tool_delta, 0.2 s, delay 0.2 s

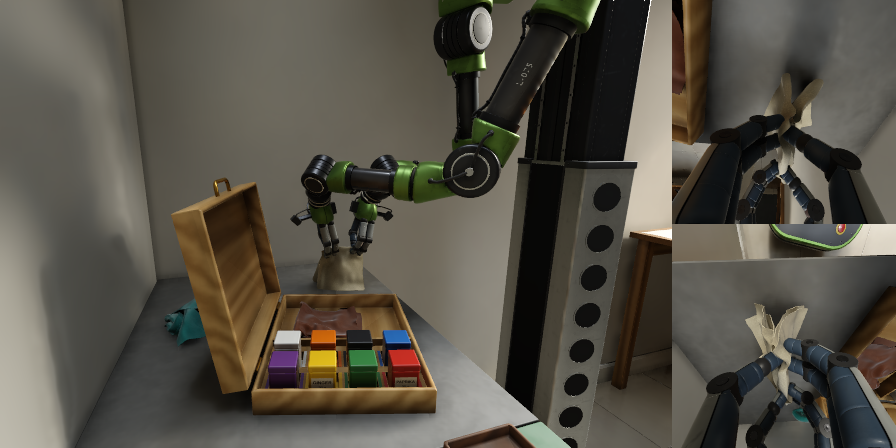R 54 291 968, -25 96 -12, 36 -2 -93, 0, tips 0 -8 144, 12 8 146, -12 8 145. L -20 289 941, 19 98 8, -32 -2 95, 0, tips 0 7 143, 12 -8 146, -12 -7 145. Base. Camera 399, 0 22 98, 100 0 0

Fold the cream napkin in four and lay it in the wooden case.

R501525472500502479500t500503499i500496499m500497499 L483460476491498481500t500497499i500504498m500503499 B500500500
